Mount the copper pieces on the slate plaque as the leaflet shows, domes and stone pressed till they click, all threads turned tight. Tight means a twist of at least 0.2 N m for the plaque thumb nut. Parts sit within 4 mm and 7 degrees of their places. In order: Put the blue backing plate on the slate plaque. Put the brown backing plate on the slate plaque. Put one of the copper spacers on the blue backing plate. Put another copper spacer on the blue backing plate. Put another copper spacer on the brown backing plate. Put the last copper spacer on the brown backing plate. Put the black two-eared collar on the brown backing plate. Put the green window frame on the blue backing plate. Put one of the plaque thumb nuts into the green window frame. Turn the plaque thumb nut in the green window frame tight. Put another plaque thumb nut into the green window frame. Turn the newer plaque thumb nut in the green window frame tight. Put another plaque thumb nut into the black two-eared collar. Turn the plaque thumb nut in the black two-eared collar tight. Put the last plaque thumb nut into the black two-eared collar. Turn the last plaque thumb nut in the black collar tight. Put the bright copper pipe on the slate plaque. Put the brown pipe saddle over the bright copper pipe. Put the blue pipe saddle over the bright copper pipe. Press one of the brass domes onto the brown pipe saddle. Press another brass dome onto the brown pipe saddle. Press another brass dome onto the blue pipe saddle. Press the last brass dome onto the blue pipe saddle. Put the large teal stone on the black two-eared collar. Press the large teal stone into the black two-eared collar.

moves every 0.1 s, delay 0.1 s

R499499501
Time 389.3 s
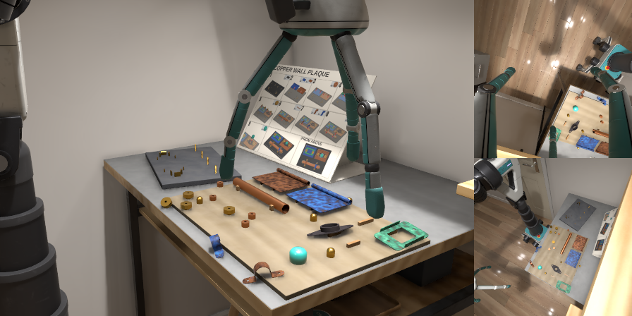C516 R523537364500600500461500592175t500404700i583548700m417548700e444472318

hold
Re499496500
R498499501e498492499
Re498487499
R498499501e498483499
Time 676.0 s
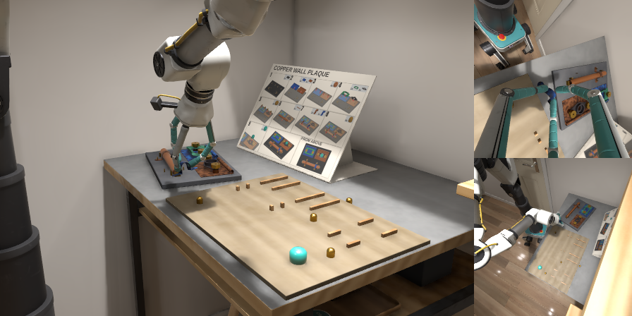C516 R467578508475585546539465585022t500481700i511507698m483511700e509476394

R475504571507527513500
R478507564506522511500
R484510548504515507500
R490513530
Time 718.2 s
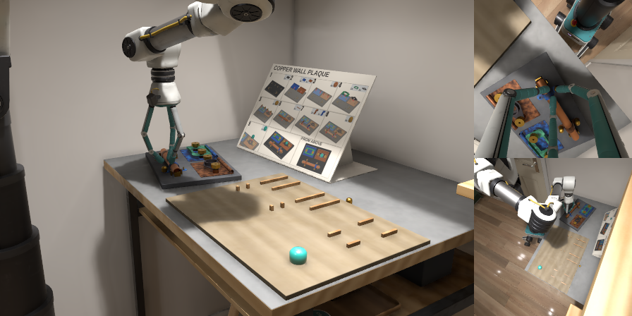C516 R457583533500600499426500567012t500488700i511506699m489506699e507481460

R567492471500515500500t500505500i496498500m504497500
R571496469500516500500t500505500i496498500m504497500
R572497470500516499500t500505500i496497500m504498500
R572499470499516499500t500505500i496497500m504498500
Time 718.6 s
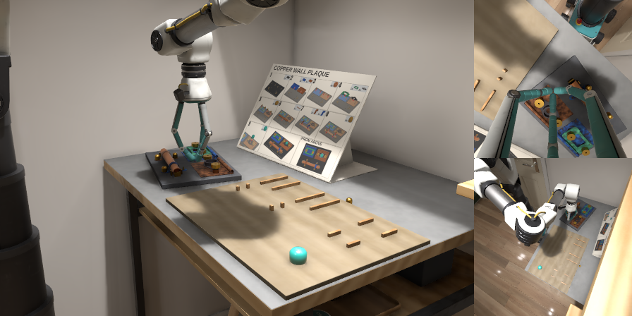C516 R477581525500600500437500578002t500493700i507504699m494503699e512477447

R572499470499516499500t500502499i498498499m503499499e506489458
R571499470500517500500t500506498i493496497m507496497e504490461
R571498469500517500500m507495497e503489465
R572498469500517499500
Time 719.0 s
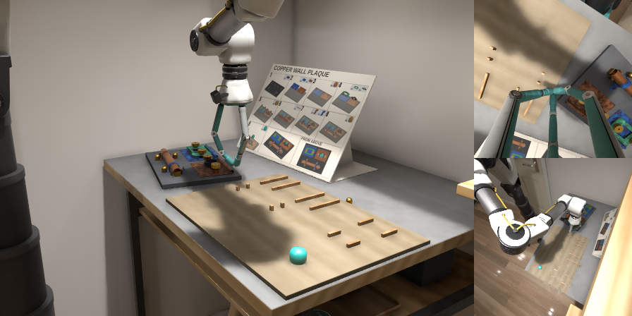C516 R506581514499600499455500589000t500495700i505503700m495503700e515473429

R572498470500516499500
R572498470500516499500
R572498469500517499500
R572499469500517499500e499499489
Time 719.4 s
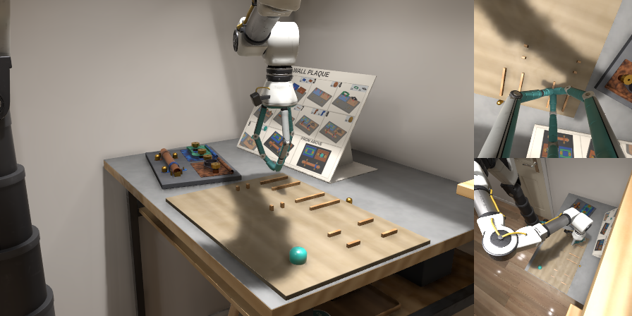C516 R531581504499600500473500596000t500495700i505503700m495503700e515471421

R571499470500516499500e500498497
R567501472500514499500
R559503475500511499500
R543507481500507499500
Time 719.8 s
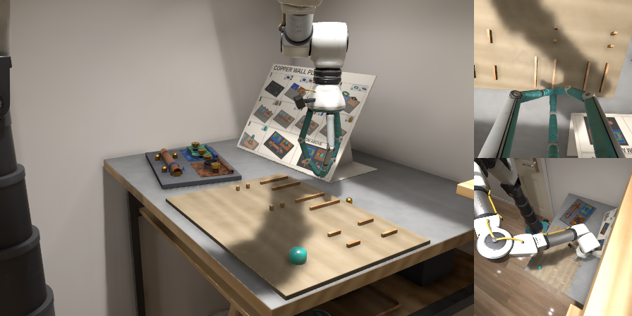C516 R552581495499600500490500599000t500495700i505503700m495503700e515471420

R526510488
R512508494t500505498m506496498
hold
R500500500
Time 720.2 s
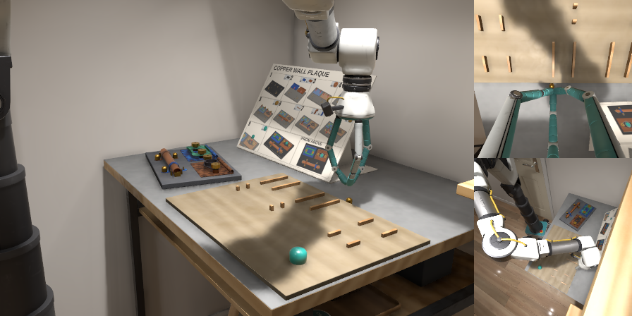C516 R565585490500600500496500600000t500495700i505503700m495503700e515473422

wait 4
Rm506497497
R498498500
R497497500
hold
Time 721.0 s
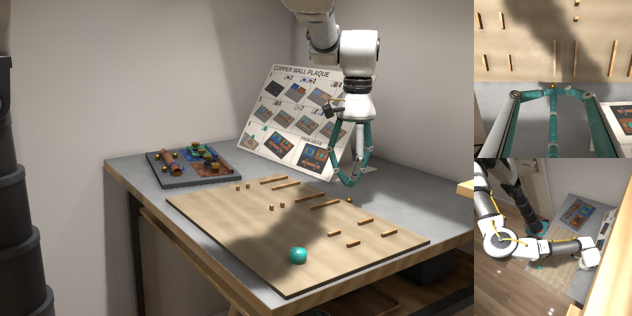C516 R565585490500600500496500600000t500495700i505504700m495504700e515473422

R498498500
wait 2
Rt500504498
R498502499
R498508499500501500500
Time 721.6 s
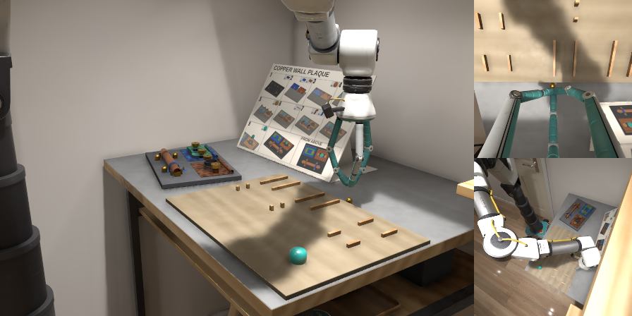C516 R565585490500600500496500600000t500495699i505504700m495504700e515473422

R498513499
R499516499
R499514499
R499510499
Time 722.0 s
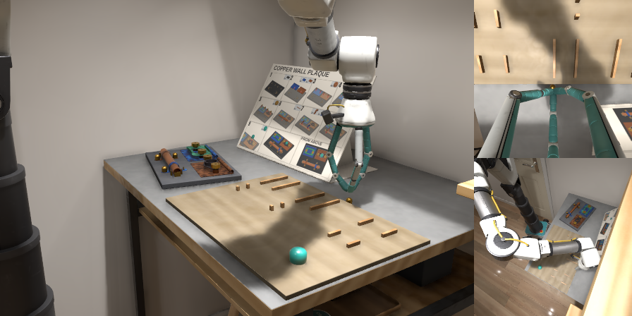C516 R565589490500600500497500600000t500495699i505504700m495504700e515475423

R498506500
R498504500
R499502501
R503501503
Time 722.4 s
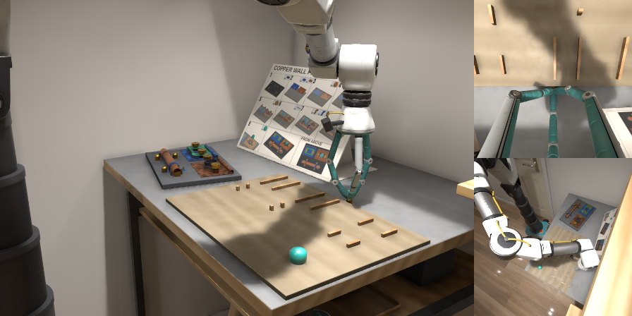C516 R565592490500600500497500600000t500495699i505503700m495503699e514477425

R505501504t500508497i490494496m509495496
R506501504
R505499503m510494496
R502497502
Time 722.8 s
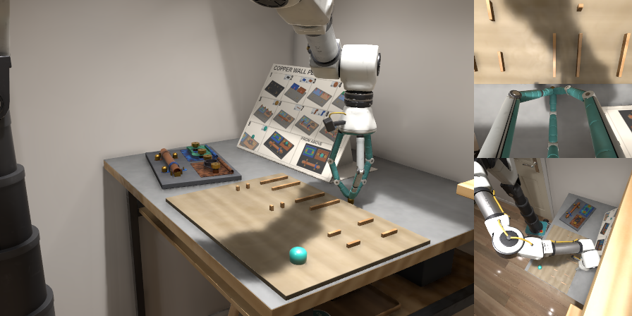C516 R566592491500600500497500600000t500495699i505503699m495503699e514478427

R500496501t500507498i492496497m508495497e501497505
R499495500t500498500i500500499m500500499e501496503
R498494500t500489500i508505500m491505500e500498501
Rt500486500i511506500m488506500
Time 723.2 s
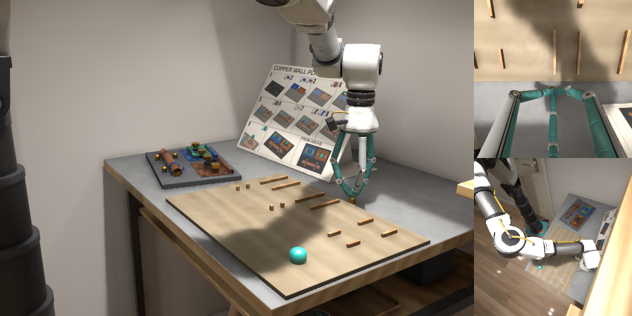C516 R567592492500600500497500600000t500495699i505503699m495503699e514477428

R498496499
R498497499
Rm499501500
R498497500
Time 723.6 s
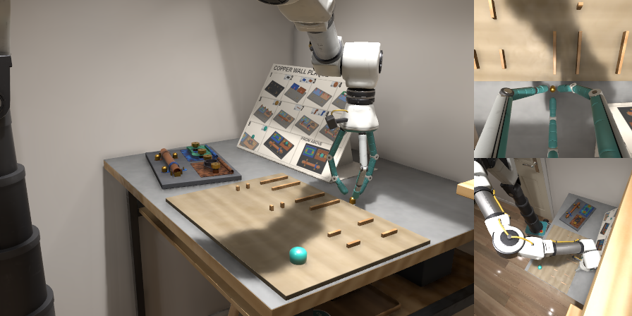C516 R567591491500600500497500600025t500481699i516509699m483509699e514477427

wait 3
R498502499
R498507499t500502500i498499500m502499500
R498510499t500508500i496498500m507496500
R498511500t500510500m508495500
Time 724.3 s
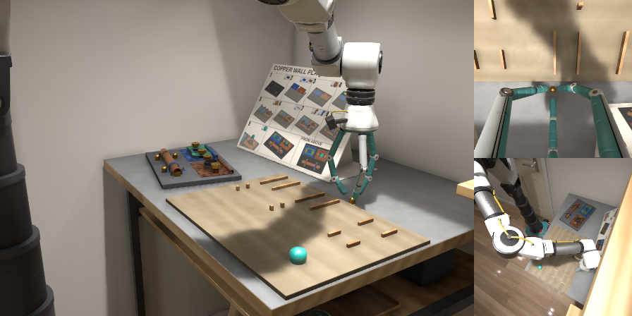C516 R567592491500600500497500600023t500482699i515509699m484509699e514478428

R498507500t500504500i496498500m504498500
Ri496497500m503498500
Ri496497500m500500499
Rt500505499i496497498m506497498
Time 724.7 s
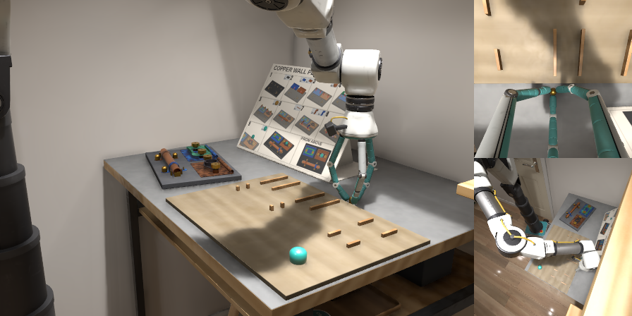C516 R567595491500600500497500600012t500487699i511506700m489506700e514479429

Rt500512496i489494495m513492494
Rt500513496i487493494m516491494
Ri486493494
hold
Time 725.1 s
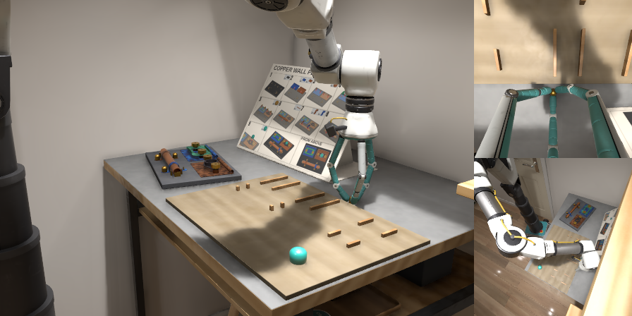C516 R567595491500600500497500600009t500490699i510506699m491506699e514479429

R499492500t500511496i485493494m515490493
R498482500m516490493
R491470504m516489493
R476461510500502500500t500512496i485492494m517489493
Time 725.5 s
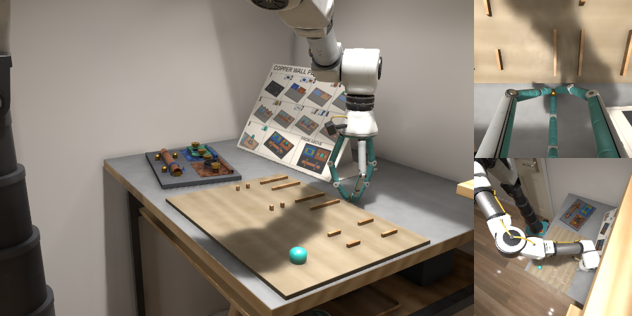C516 R567592491500600500497500600009t500490699i510506699m490506699e514477426

R459462519500503500500i484492493e503480485
R443471526500504500500m518489492e502485489
R434482530500504500500t500512495i483491493e502491498
R429491533500504501500t500513495m519489492e501497505
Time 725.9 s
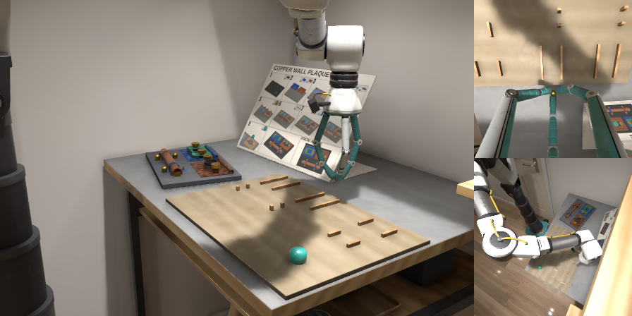C516 R556582497501600500500500600009t500490699i510506699m490506699e515472422

R428496534500504501500
R426498534500504501500i482491492m520488491
R426499534500505500500t500513495m520487491
R427498534500505500500i481491492e499507523
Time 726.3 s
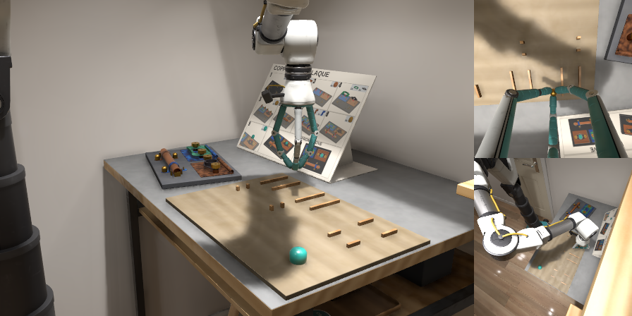C516 R529580509500600500505500600008t500491698i510506699m491506699e515472426

R427499534500505501500t500514495m521487490e498508528
R427499534500504501500e497508532
R427499533500504501500e495511536
R427499533500504500500e494510538
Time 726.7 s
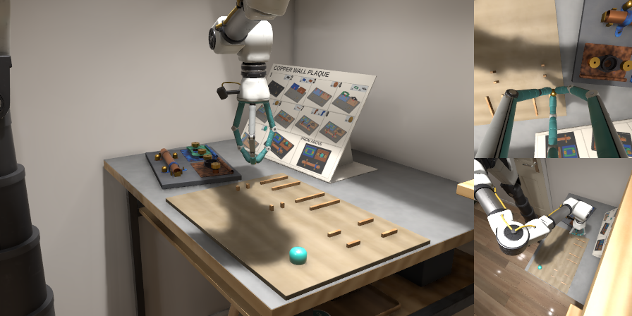C516 R505580521500600500511500599008t500491698i509506699m490506699e514475437

R427499534501505500500
R427500534500504500500
R431503533500504501500
R436508530500503501500e483516543
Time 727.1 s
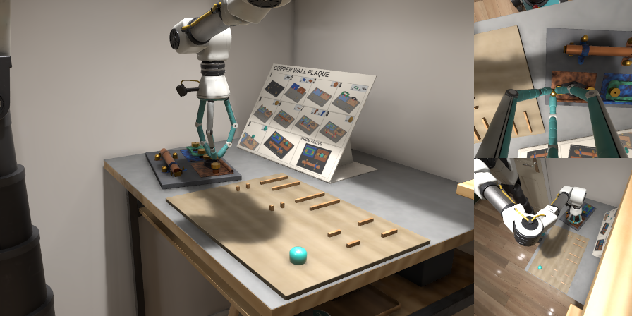C516 R480580532500600500516500599008t500491698i509506699m490506699e510480453

R450513523501503500500
R468517514
R484516506
R494510502
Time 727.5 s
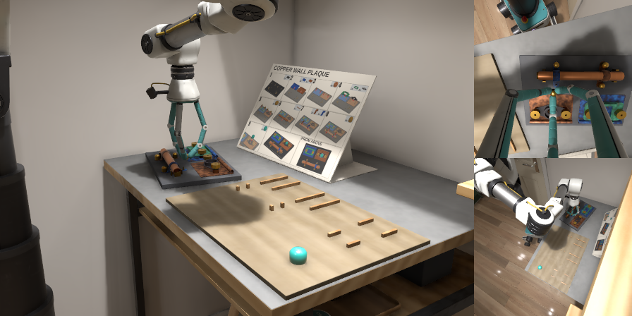C516 R465584539500600500519500598008t500491698i509506699m490506699e506484462

hold
hold
hold
hold
hold
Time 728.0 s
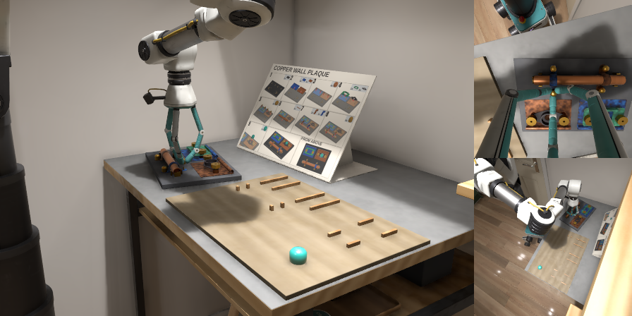C516 R464587539500600500519500598008t500491698i509506699m490506699e505486463

R499500499
hold
hold
R499499500
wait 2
R498499500499500500500
R498500501
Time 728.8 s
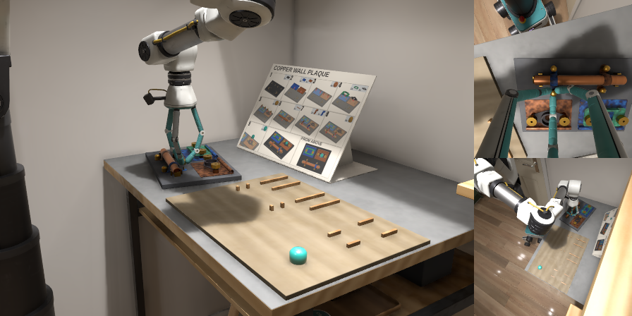C516 R464587539500600500519500598008t500491698i509506699m490506699e505486462

R498502501
R499504500t499513495i481491492m522488490
R499505500
R499505500
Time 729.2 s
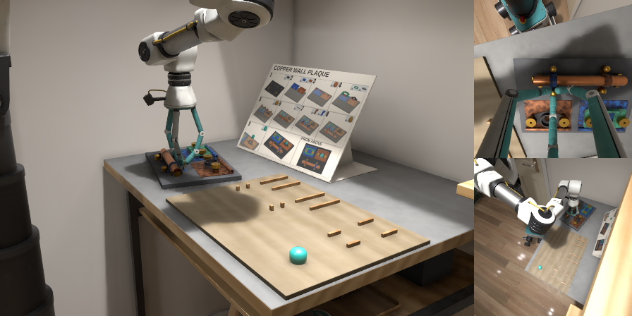C516 R464588539500600500519500598008t500491698i509506699m490506699e505486463

R499505500
R498505500
R498506500
R498507500
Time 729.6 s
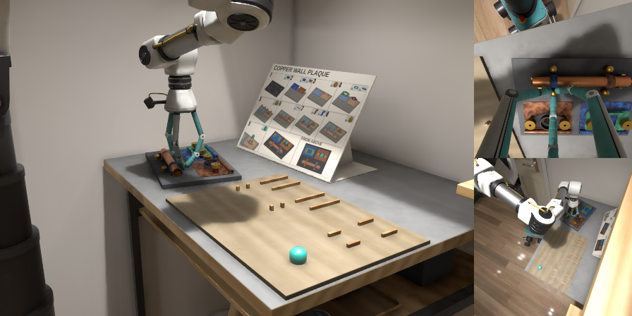C516 R464590539500600500519501598008t500491698i509506699m490506699e504487463

R498508500
R499508499
R499508499
R499506499
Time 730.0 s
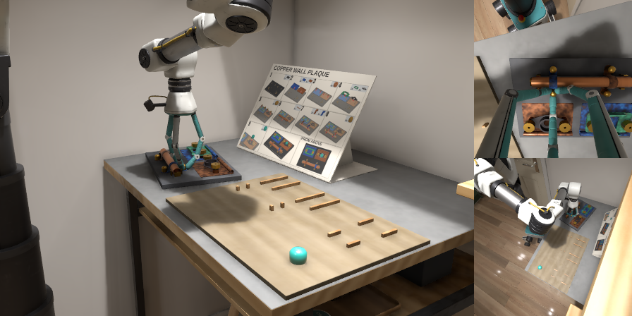C516 R464592540500600500519500598008t500491698i509506698m490506699e504488463

R499502499
R499497499t499514495i482493493
R498495499
R498494499
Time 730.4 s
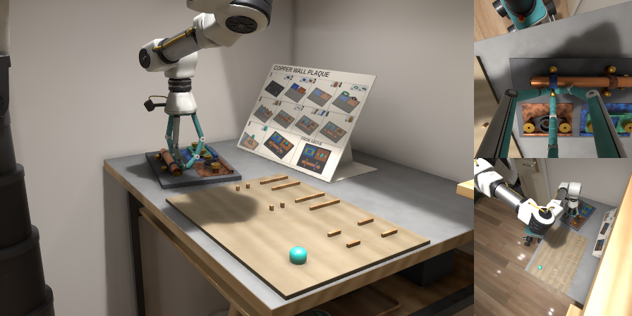C516 R464592540500600500519500598008t500491698i509506698m490506699e504488463

Rt499513496
hold
hold
hold
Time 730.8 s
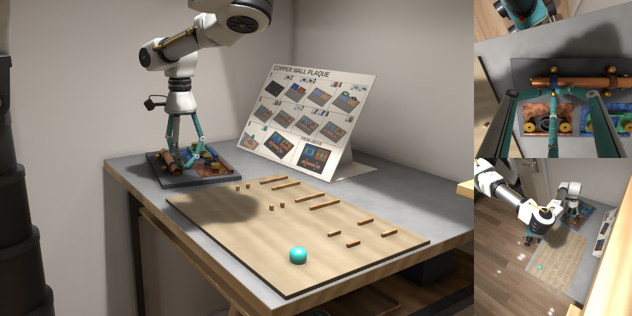C516 R464591539500600499519501598008t500491699i509507698m490506699e504488463

Rt499509496i486493494m517490492
R499497500t500503499i495498498m506497498
Rt500499500i501500500m499500500
Rt500499500i501501500m499501500
R499496500t500498500i501501500m499501500
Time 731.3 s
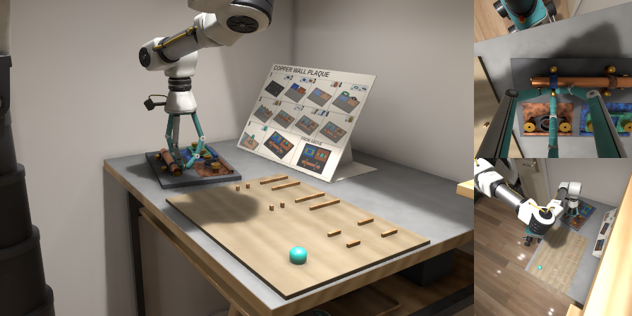C516 R464591539500600500519500598012t500489699i510507699m488507700e504488463

R499496500t500498500i502501500m499501500
R499493500i502501500m498501500
R498491499t500498500
hold
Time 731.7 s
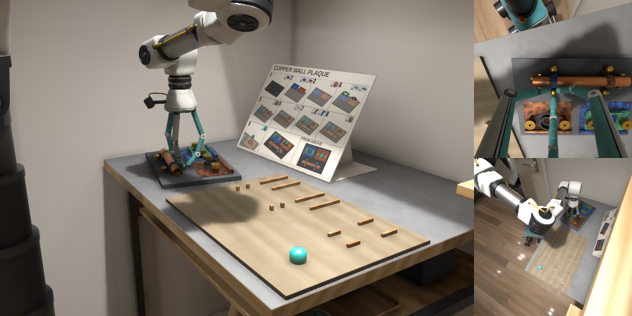C516 R464589539500600500519500598017t500487699i512509699m486508700e504487463

R499495500t500498500i500499500
Rt500498500i501499500
hold
Rm500499499
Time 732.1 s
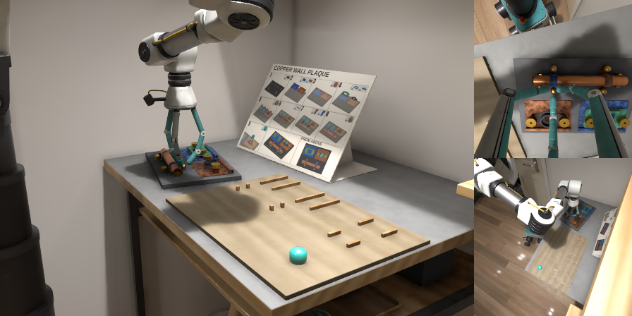C516 R464588539500600500519500598018t500485699i513508699m486509700e504487463

hold
R499494498e503494499
R501486495
R508480483t500493500i506503500m495503500
R517480466t500488500i510506500m490506500
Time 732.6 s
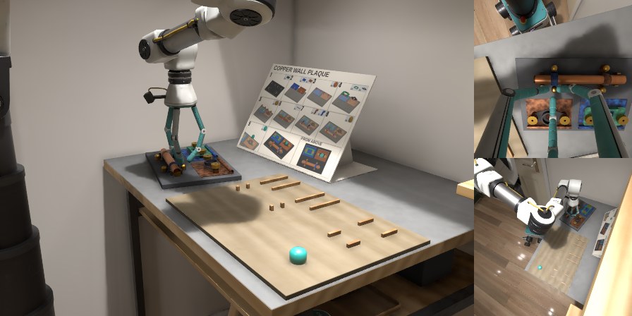C516 R464586539500600500519500598019t500484699i513508699m486508699e505485462

R525484449500499500500
R531490438e519485434
R534495433e516484427
R535497431
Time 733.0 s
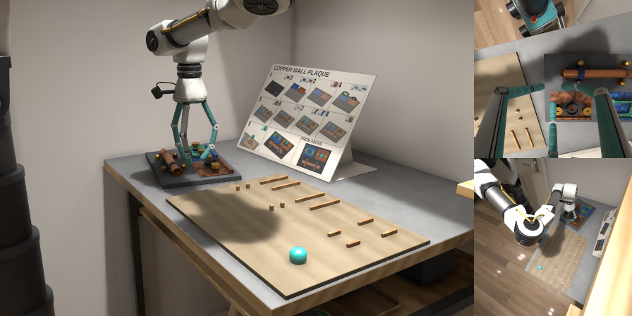C516 R475581519500600500518500598042t500473699i523514699m476514699e513479440

R535498431499499500500
R535499431
R534499431
R534499431500499500500e489483424
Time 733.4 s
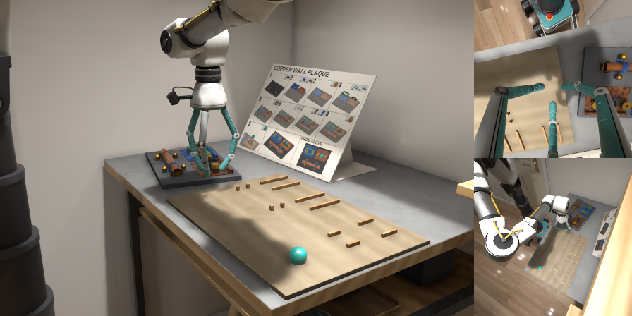C516 R486581498500600500517500599042t500473699i523514699m476514699e514476421

R534498431e484482426
R535499431500499500500e480480429
R535499431
R535499431499499499500
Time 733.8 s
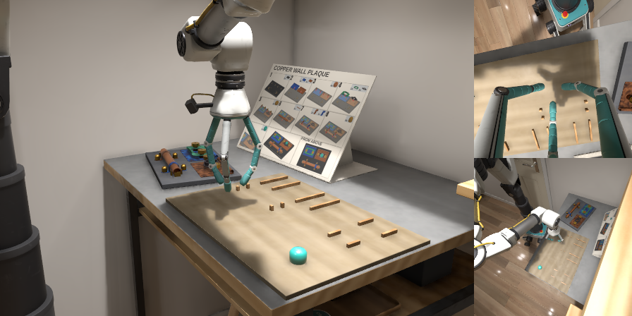C516 R501581472499600500516500599042t500473699i523514699m476514699e508468390

R535498431
R535498431499499499500
R535498431500499500500
R536499431
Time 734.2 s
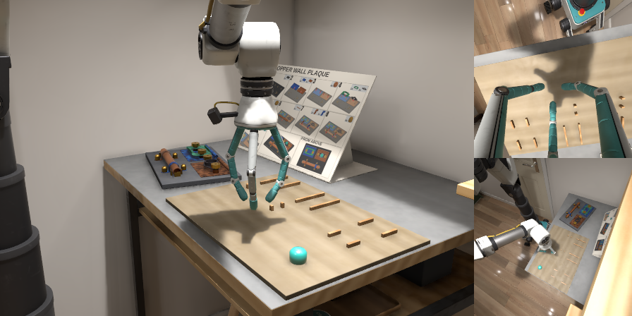C516 R513581449500600500515500599042t500473699i523514699m476514699e498463370

R534500433500499500500
R531502438
R525505450
R517508465
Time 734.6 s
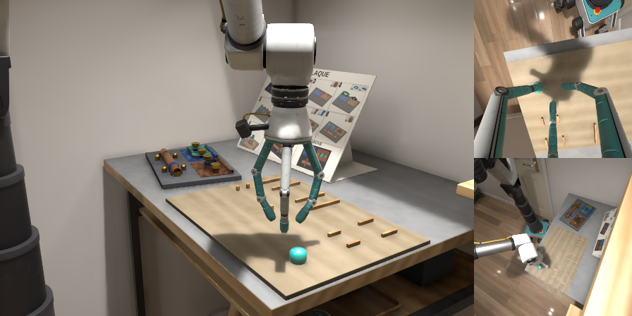C516 R525582427499600500514500599042t500473699i523514699m476514699e488459359

R509508480
hold
R501501497
hold
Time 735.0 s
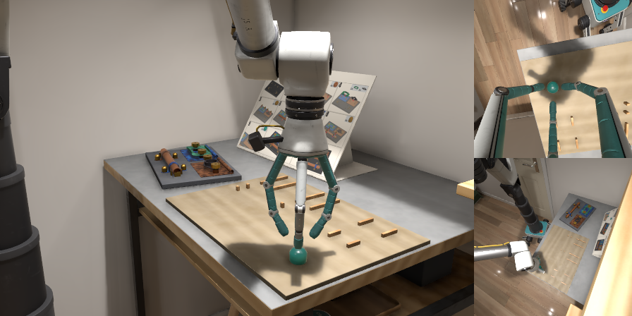C516 R528584422500600500514500599042t500473699i523514699m476514699e487458358

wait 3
R498499501
hold
R498499501
R498498501
hold
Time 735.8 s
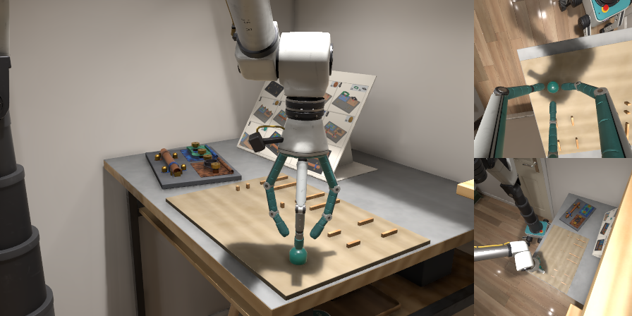C516 R528584422500600500514500599042t500473699i523514699m476514699e488458358

hold
hold
R499505500
R499511500
R498516500
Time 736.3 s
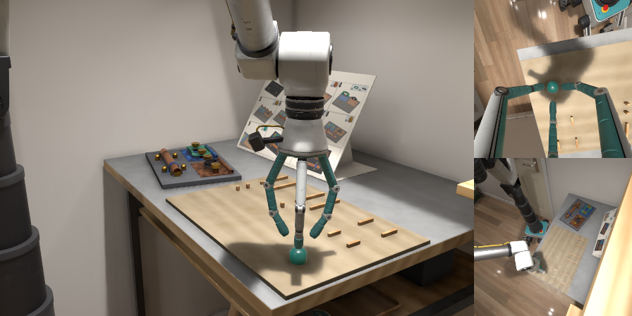C516 R528585423500600500514500599042t500473699i523514699m476514699e488459359

R498516499
R498513499
R498509500t500502500i499499500m502499500
R499505500500500499500t500507500i494496500m507496500
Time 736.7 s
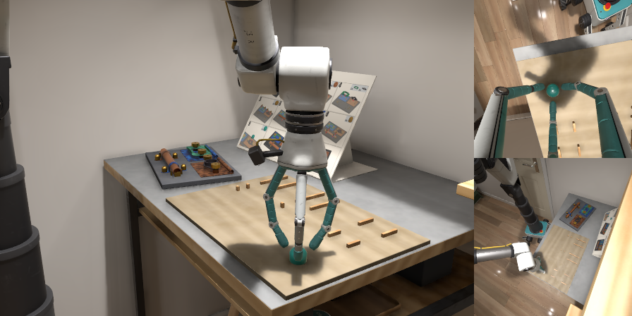C516 R528590422500600500514500599042t500473699i523514699m476514699e490460361

R499503500t500511500i491494500m510495500
Rt500501500i499500500m501500500
Rt500504499i494497498m506497498
R498499500t500510496i487492495m513492495
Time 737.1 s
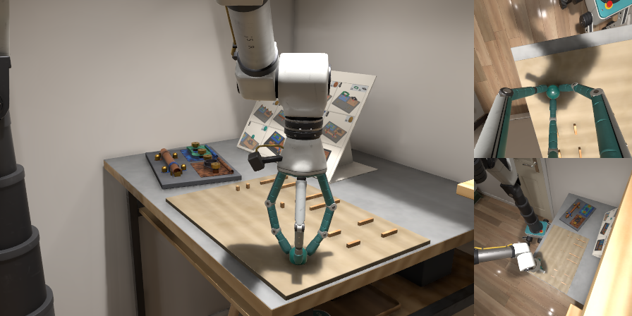C516 R528592422500600500514500599030t500479699i519511699m482511699e491460361

Rt500517494i479488492m521488492
Rt500516495
Rt500514496i481488493
Rt500511497i484489494m515490494
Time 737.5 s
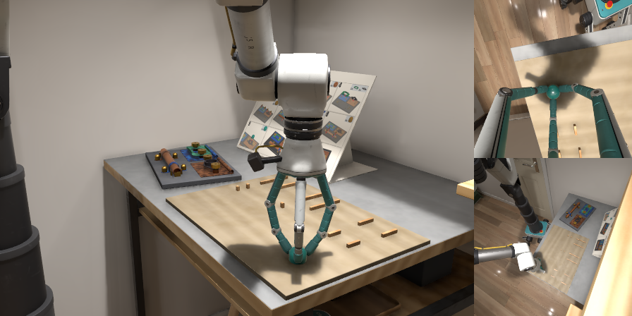C516 R528592422500600500514500599025t500482698i516511698m485510698e491460361

Rt500509498i487491496m512492496
R499493501
R498482501m512493496
R495473511
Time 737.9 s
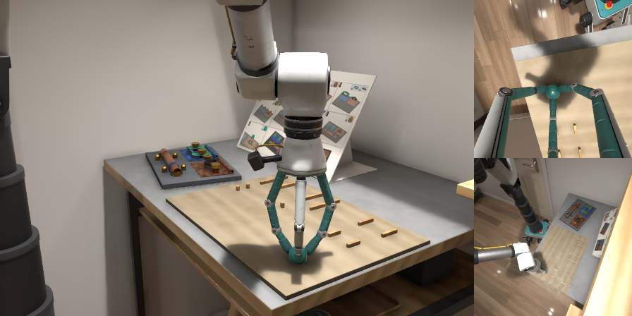C516 R528591422500600500514500599025t500481698i516510699m484509698e490460361

R488468527
R482471546
R478478560
R475487568500501500500
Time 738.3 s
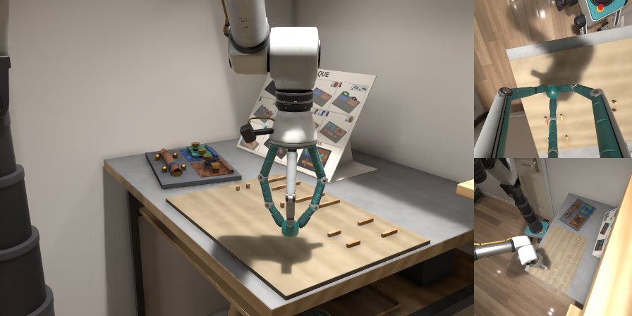C516 R524581432501600500514500599025t500481698i516510699m484509698e490459361

R473494572e533514541
R472497573500501500500e534514549
R473498573500501500500e534512555
R472498573
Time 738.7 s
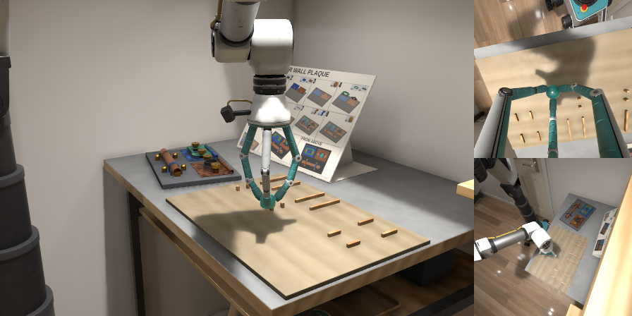C516 R515579457500600500515500599025t500481698i516510699m484509698e500464374

R472498573
R472498573500501500500i488490495m513494496
R472499573
R472499573501501500500
